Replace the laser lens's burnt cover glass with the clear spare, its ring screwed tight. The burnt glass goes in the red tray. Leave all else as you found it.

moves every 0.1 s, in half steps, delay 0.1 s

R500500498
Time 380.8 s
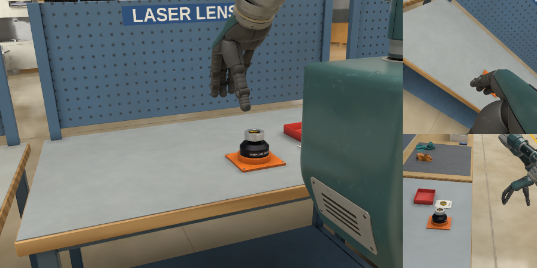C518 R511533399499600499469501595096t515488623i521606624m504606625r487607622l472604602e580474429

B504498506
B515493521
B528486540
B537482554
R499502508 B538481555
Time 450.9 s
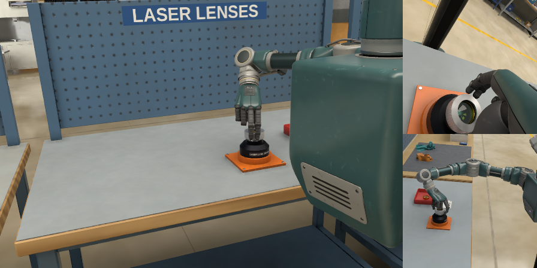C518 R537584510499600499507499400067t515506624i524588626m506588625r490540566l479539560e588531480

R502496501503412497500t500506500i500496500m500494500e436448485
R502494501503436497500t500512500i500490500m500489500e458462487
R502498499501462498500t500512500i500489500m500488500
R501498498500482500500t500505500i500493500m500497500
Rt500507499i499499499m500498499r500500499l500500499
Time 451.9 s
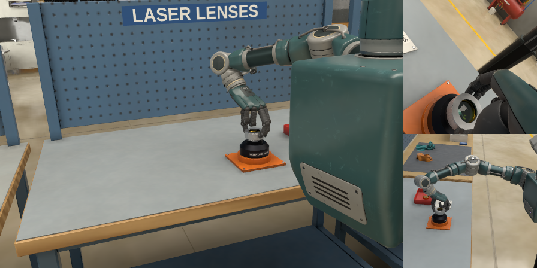C518 R537584510500600499562500421052t515514624i524581625m506580625r490540563l479539556e579523478

R503500497r500500497l500500498
Rl500500498
Rr500501497l500500498
hold
R501500496501508498500
R501500496502544499500r500501498l500501499
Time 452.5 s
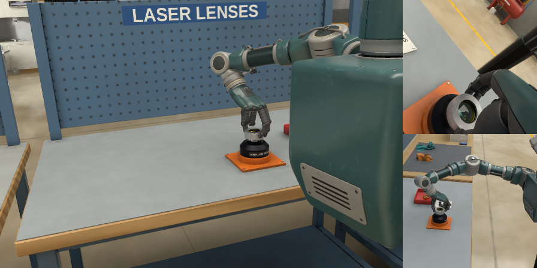C518 R537584510500600500561500420052t514514624i524580625m506580625r490541558l479540552e580523478

R501500496502584501500e531510507
R503500497502608501500
R501500496500614500500r499501499l500501499e574504510
R501500496500616500500
R501500496502616501500e608490501
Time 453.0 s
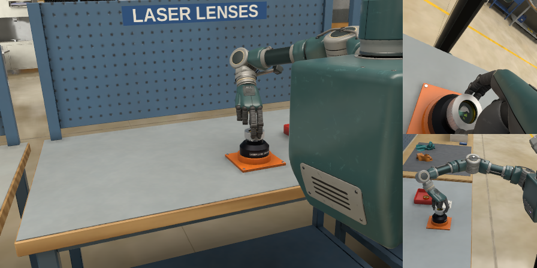C518 R537584510500600500479500402052t513514624i524580625m506580625r490542556l478541551e595524480

R501502496502614501500
R501502496502614501500
R501500496502616501500
R501500496502614499500
R501502496502606499500t505523496r500501500
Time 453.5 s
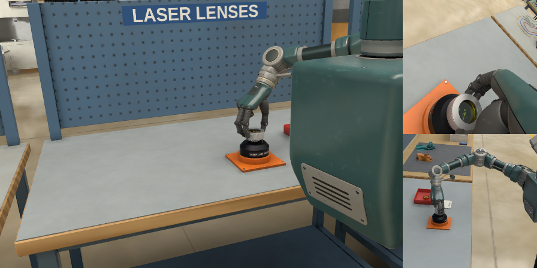C518 R537584510501600499407500464052t513514624i524581625m506580625r490542556l478542551e623520476

R501500496502598501500
R501500496502586501500e530446476
R501500496502572501500
R499500496502562499500
R501500496502560499500e479438485
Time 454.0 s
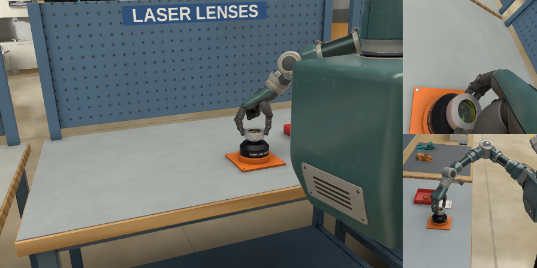C518 R537584510499600499406499534052t516514624i524581625m506580625r490543556l478542551e629507470

R501500496501558496500e478452489
R501500496501558498500e482478497
R499500496501560498500t501522496m500488497e493504504
R499500496500560500500e497524511
R499500498500574500500e487542521
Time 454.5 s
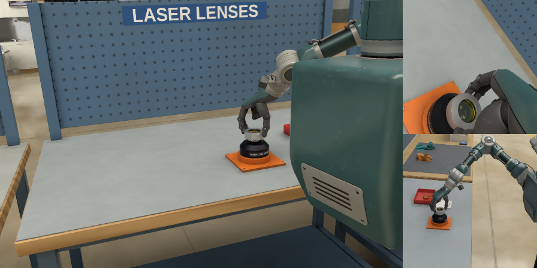C518 R537584510500600500434500575052t516514624i524581625m506580625r490543556l478542551e626503470

R499498498502596501500e470556531
R497498497502610499500e440546534
R499498498502614501500
R498498499500614500500e398496519
R498498499500616500500
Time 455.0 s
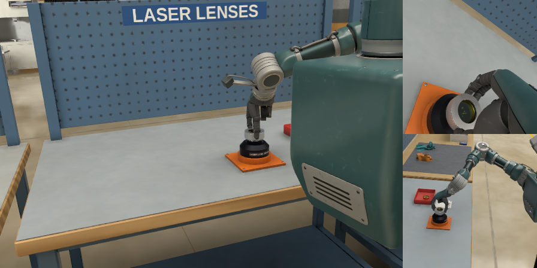C518 R538584510499600500519500598052t515513624i524580625m506579625r490543556l478542551e611510477

R498498499501616498500e395502508
R499498498501614498500e399500501
R501496498501614498500
R501496498500616500500
R501498498500616500500e428522497
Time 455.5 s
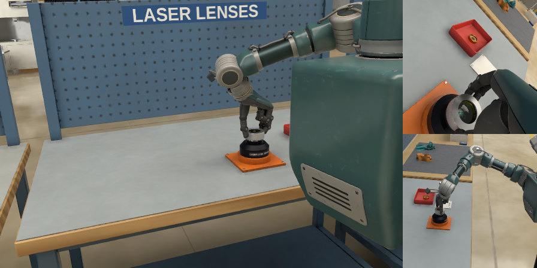C518 R537584510500600500593500538052t514513624i524580625m506579625r490543556l478542551e589513478

R501498498500614500500t502521497i499491499m500490498e436510491
R499496498502594499500t501510499i500496499m500496499e448506491
R501496498500566500500t500499500i500501500m500501500
R501498498500524500500i500501500m500501500e484502497
R501498498500488500500t501499500i500502500m500502500
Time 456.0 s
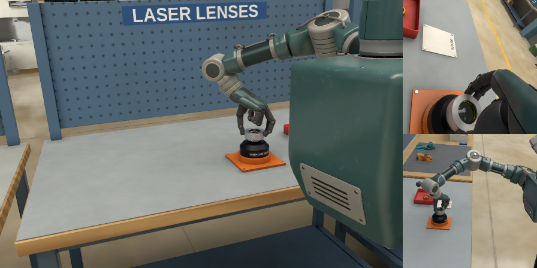C518 R537584510500600500596500471055t513511624i524581625m506580625r490543556l478542551e579515477

R499498498500444500500t501499500i500503500m500502500
R499500498500408500500t500497500i500504500m500504500
R499500498500388500500t500494500i500505500m500506500r500498503l500499504e545462497
R501498498498382499500r500499503l500499503
R501498498498382499500t501498500r500498507l501498506e570466496
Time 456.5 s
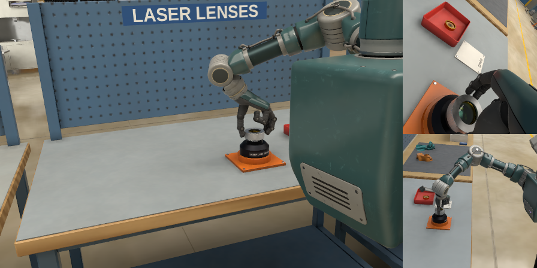C518 R537584510500600500589500545066t514505624i524587625m506587625r490542558l478541553e588507476

R499498498498382499500t501501500r500500504l500500503e591490502
R499498498498382499500r500500504l500500503
R499498498498382499500t500501500r500500502l500500502
R499500496499382502500r500500502
R499500496499382502500r500500502e622540489
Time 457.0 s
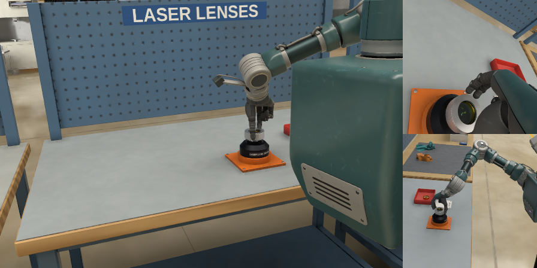C518 R537584510501600500506500600067t515506624i524587625m506588625r490541564l478540558e613506475

R501500498500388500500l501500501
R500500500498400499500r500499501
R499500498498408499500r500499501
R499500498498418501500l500499501
R500500500498424501500e525514493
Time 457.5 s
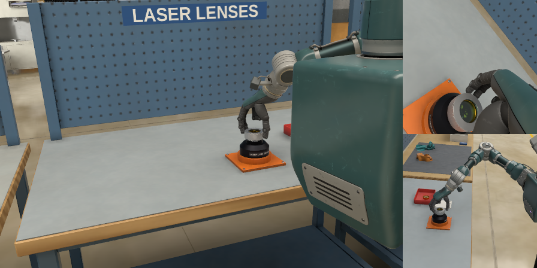C518 R537584510501600500427501568067t515506624i524587625m506588625r490540566l479539559e631514472

R500500500498428501500
R498498499499426502500e511548505
R499500498500424500500
R501500498500422500500
R499498498500414500500
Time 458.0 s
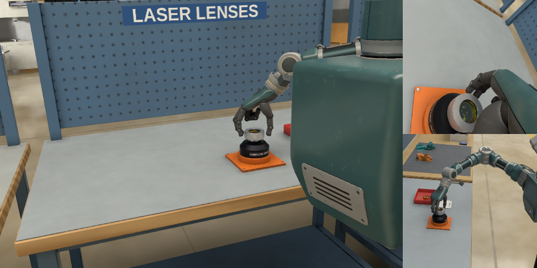C518 R537584510501600500401501511067t515506624i524587625m506588625r490540566l478539560e632523473

R499500496498404501500
R499500496498396501500
R499500498498388499500e404522527
R499498498500382500500
R497496497500380500500
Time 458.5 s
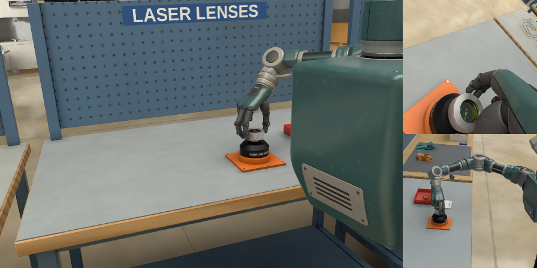C518 R537584510500600500431500428067t515506624i524587625m506588625r490540566l478539560e613531480

R499496496500380500500e373504512
R501498496501380498500
R501498498501380498500e385488492
R501502498501382496500e400472486
R500496500501396496500t500505500i500495500m500496500e422454483
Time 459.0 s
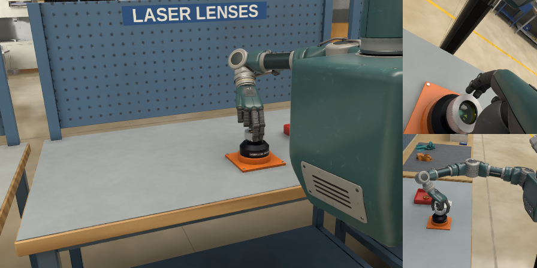C518 R537585510499600499527499404067t515506624i524587625m506588625r490540566l478539560e586529480

R501492498501424496500t500511500i500489500m500490500e450458485
R502496499501452498500t500512500i500488500m500488500e471478491
R502498499502478499500t500501500i499500500m500499500
Rt500508500i499499500m500500499r500500499l501501499
Rt501516498i499494499m500496498r500500497l501500497
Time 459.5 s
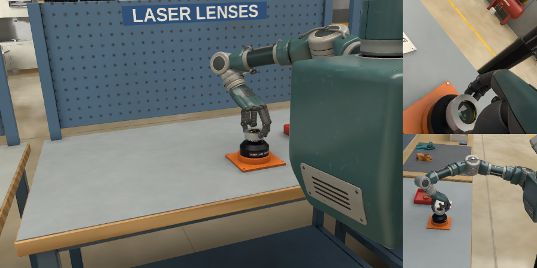C518 R537584510500600500562500421055t515511624i523581625m506581625r490540566l478539560e580523478

R501500498500500500500t502522497i499490499m500492498l501500497
Rr500500497l501500497
Rt502522496i499487498m500489498r500500497l501501497
R501498496500516500500
R501500496502558501500r500500497l500500498
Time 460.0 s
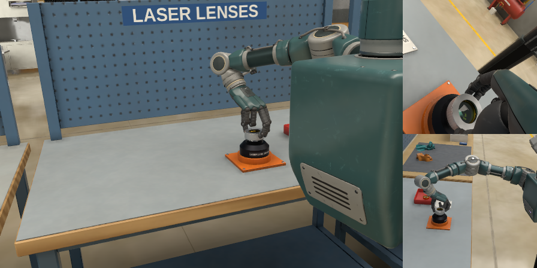C518 R537584510500600500559500420052t515513624i524580625m506580625r490540561l479540555e580523478

R501500496502594501500t502523496i499488499r500501497l500500498e537510509
R501500496502610501500
R501500496502614499500
R501500496502614501500r500501498l500501498e598498507
R501500496502614501500
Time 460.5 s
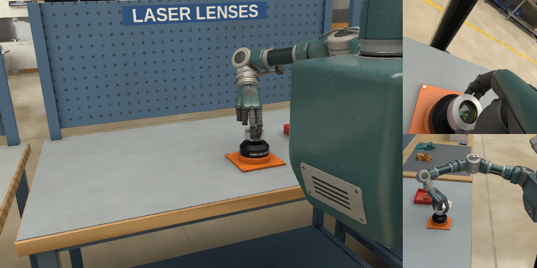C518 R537584510501600500474500404051t513513624i524579625m506580625r490541558l479540552e597524481

R499500496502616501500e614484490
R499500496502616501500t504523496r499501499l500501499
R501500496502614501500e604472475
R501500496504612501500
R501500496504606499500e566454470
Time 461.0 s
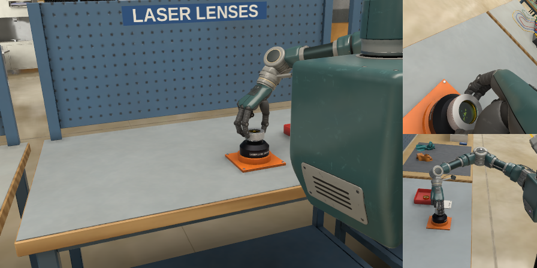C518 R537584510501600499405500469052t514514624i524580625m506580625r490542556l478542551e623518476

R501500496504598501500
R501500496502580501500e514434475
R501500496502564499500
R501500496503554497500
R503500497503552497500e471440485
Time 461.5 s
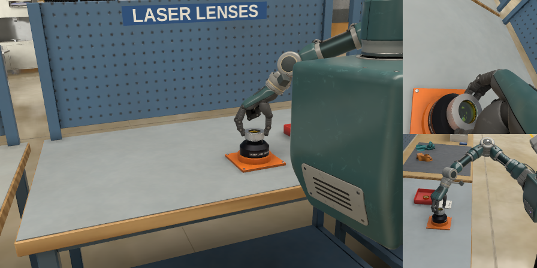C518 R537584510500600500406500535052t515514624i524580625m506580625r490542556l478542551e626501469

R503500497501552498500e482466490
R503500497501552498500e489486497
R501500496501554498500e491500503
R501500498501556498500e495518511
R501500498502564499500e497534518
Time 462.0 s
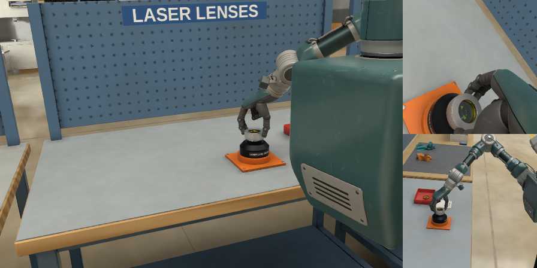C518 R537584510500600499432500573052t516514624i524580625m506580625r490542556l478542551e624498469

R499500498502584499500e487552528
R499498498502604501500e462564537
R498498499502614501500e437550535
R498498499502614501500
R499498498501614498500e397502517
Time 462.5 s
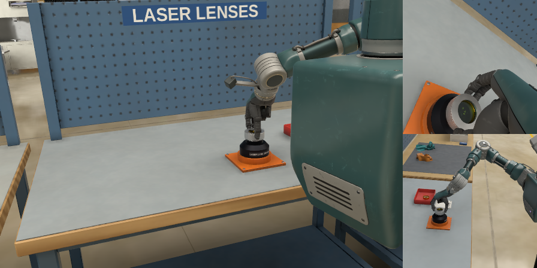C518 R537584510500600500511500599051t516513624i524580626m506579625r490542556l478542551e613509476

R501498498501614498500
R501498498501616498500e400508505
R501498498500616500500e406506499
R501498498502614501500
R501498498502614501500
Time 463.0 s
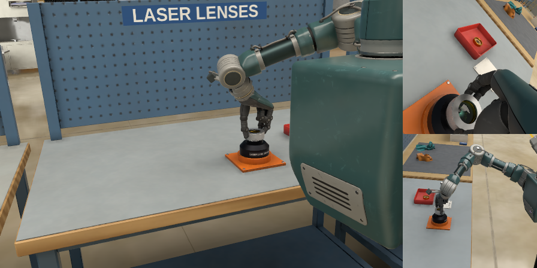C518 R537584510500600500589500545051t515513624i524580626m506580625r490542556l478542551e589511477

R501498498500614500500e437522495
R501498498500604500500t501514498i499493499m500494499
R501496498501576498500t500503500i500499500m500499500e462510493
R501496498500542500500t500499500i500501500m500501500
R501498498500502500500t501499500i500502500m500502500e491492495
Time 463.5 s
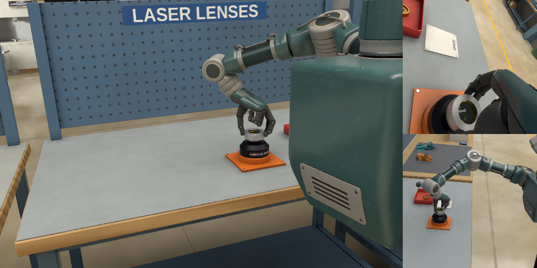C518 R537584510500600500596499472054t514511624i524580626m506581625r490542556l478542551e579515477

R501500498500462500500t501499500i500502500m500502500e503482497
R499500498500420500500t501498500i500503500m500503500
R499500498500394500500t500494500i500506500m500506500r500500502l500499502
R501498498500384500500m500505500r501497503l500499503e553462497
R501496498498382499500t500497500r500498506l501498506
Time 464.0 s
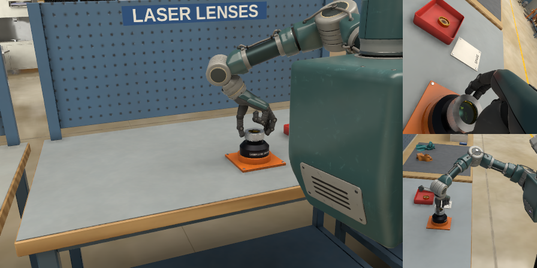C518 R537585510500600500593500538066t515506624i524586626m506587625r490541558l478541552e586507476

R499498496498380499500i499501500m501501500r500499504l500500504
R499500496498382499500t500501500r500500503l500500502e599502505
R499500498500382500500r500500502l500500502
R499500498500382500500r500500502
R499498496498382499500r500500502e622536491
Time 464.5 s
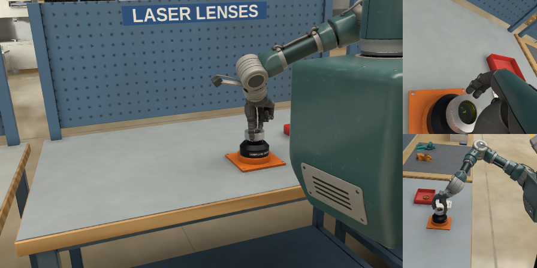C518 R537584510501600500514500599067t515506624i523587626m507587625r490540563l478540557e610506476

R499498496498386499500r500500502l501500501
R500500500499396502500r500500502l501500501
R500500500499404502500e566518482
R500500500498414499500l500499501
R500498500498422499500
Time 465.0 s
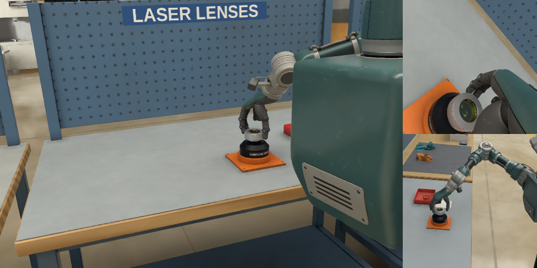C518 R537584510501600500431501572067t515506624i523587626m507587625r490540566l479539559e630513472

R499500498498426501500
R498500499498428501500e516544503
R499500498500426500500e505562510
R501500498500422500500
R501500496499418502500
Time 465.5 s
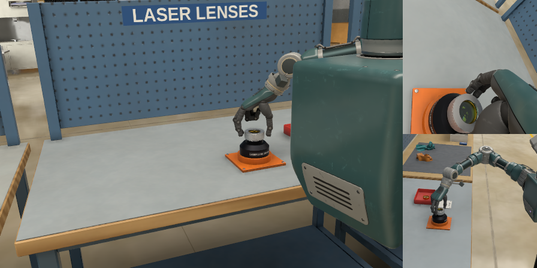C518 R538584510501600500401501516067t515506624i523587626m507587625r490540566l478539559e633523473

R499498498498408501500
R497498495498398499500e434532526
R497498497500390500500
R497500497500384500500e394512524
R499500498498380499500
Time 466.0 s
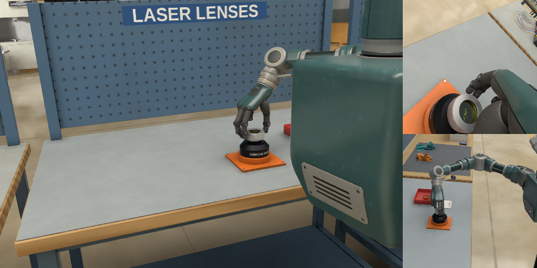C518 R537585510500600500425500434067t515506624i523587626m507587625r490540566l478539559e616530479

R499496498498380499500
R501496496500380500500e377500505
R501498496501380498500
R501496498501382496500e393478488
R501498498501388496500t500503500i500498500m500498500e410460485
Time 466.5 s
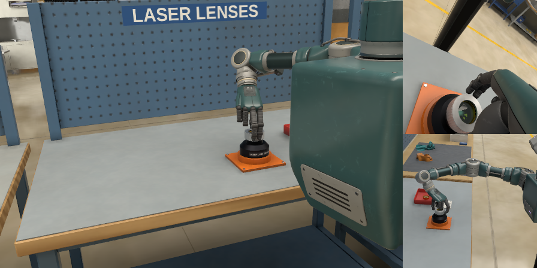C518 R537585510499600499519499402067t515506624i523587626m507587625r490540566l478539559e587530480

R502496499503412497500t500508500i500493500m500492500e441452486
R502496499502440499500t500512500i500489500m500488500
R502498499501470498500t500512500i500489500m500488500
R501500498501488498500t500503500i500501500m500501500
Rt500512499i500499500m500498499r500501498l501501498
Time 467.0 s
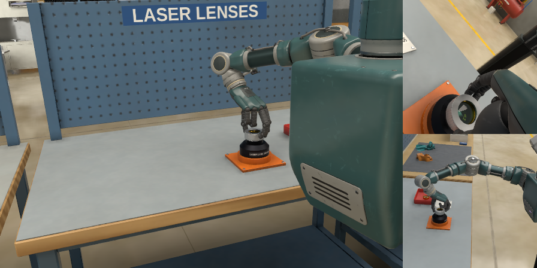C518 R537584510500600499562499421054t515511625i524580626m507580626r490540566l478539559e580523478

Rt501521497i499494499m500494498r500500497
R501500498500506500500t501521497i499492499m500491498l501500497
R501500496502540501500t501523496i499488498m500487497r500500497l500500498e508504502
R501500496502582501500r500500497l500500498
R501500496502606501500r500500497l500500498
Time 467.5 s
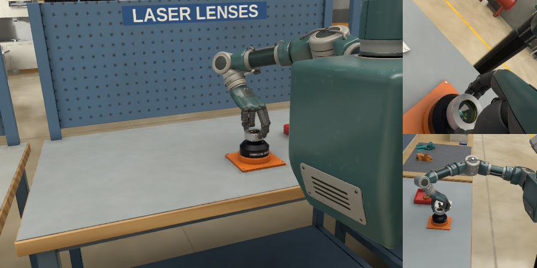C518 R537584510500600501539500408052t514513624i524580625m507580625r490540562l479540556e582524479

R501500496500612500500t503523496r500500497l501501498e574508510
R501500496502614501500
R499500496502614501500i499490499m499488498r500501497l500501498e606490501
R501500496502614501500
R501500496502614501500e613484486
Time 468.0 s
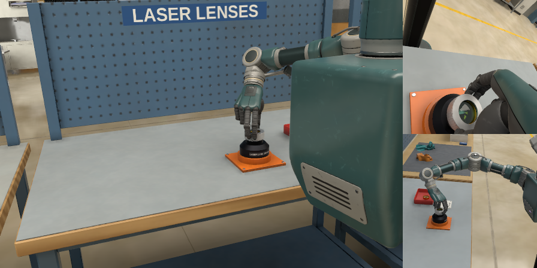C518 R537584510501600500445500417052t514513624i524580625m506580625r490541558l479541553e606523480

R501500496502616501500r500501498l500501498
R501500496504614501500e599468471
R501500496504608501500
R501500496504600499500r499502499e549444471
R501500496502588501500
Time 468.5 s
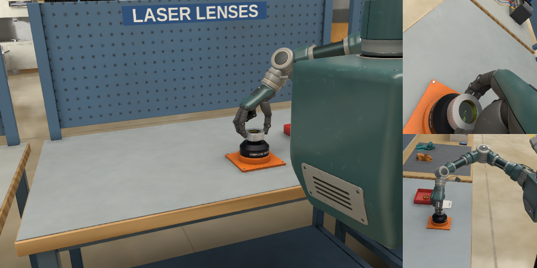C518 R537584510500600500400500497052t515514624i524580625m506581625r490542556l478542551e628514473

R501500496502570501500
R501500496502556499500e481428482
R501500498503552497500e468426482
R503500497503552497500e473448486
R503500497502552499500e483474493
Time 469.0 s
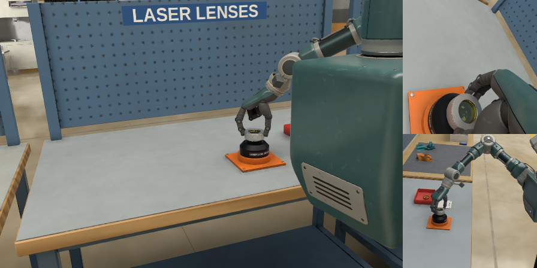C518 R537584510500600500412500548052t516514624i524580625m506581625r490543556l478542551e625498468

R501500496501554498500e489492501
R501500498501554498500e494510506
R501500498501558498500e498528514
R499500498502576501500e493546523
R499500498502598501500e473562534
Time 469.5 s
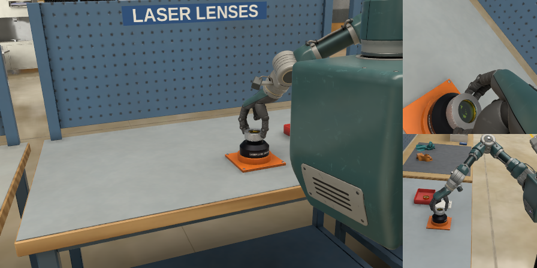C518 R537584510500600500448500585052t517514624i524580625m506580625r490543556l478542551e623501470

R499498498502610501500e449560537
R498498499500614500500
R498498499502614501500t499522496m500488497
R499498498502616499500e396502512
R501498498501614498500
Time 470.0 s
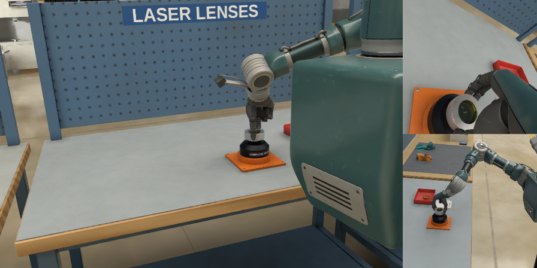C518 R537585510499600500542500591052t515513624i524579625m506580625r490543556l478542551e604509477

R501498498501614498500e403508502
R501496498500614500500e413510499
R501496498502614501500t502524496
R501498496502614501500e432526498
R501498496501610498500t502519497i499492499m500491498e439520494
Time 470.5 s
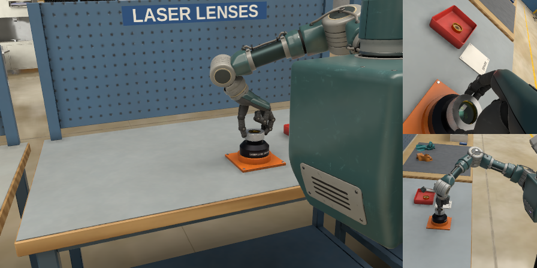C518 R537585510500600500599500514052t514513624i524579625m506580625r490543556l478542551e585513477

R501496496501588498500t501507500i500497500m500497500
R501498498500558500500t500499500i500501500m500501500e472510496
R501498498502516501500t500499500i500501500m500501500
R499498498502478501500t500499500i500502500m500502500
R499500498500436500500t500499500i500503500m500502500e514474496
